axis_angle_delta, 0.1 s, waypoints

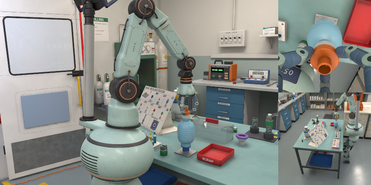R 295 -135 1011, 0 0 -100, -29 -96 0, 39, tips 0 -27 146, 23 14 146, -23 14 145. Base. Camera -758 -821 1342, 71 69 -18, 69 -72 -3

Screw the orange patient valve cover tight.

position: 0.0 0.0 0.1; rotation: 0.00 0.00 -1.00 37.0; gripper: 2.4; thumb: 0.0 2.7 -1.3; index: -3.3 -1.9 -2.2; middle: 3.0 -1.8 -1.9
base: 0.0 0.0 0.0
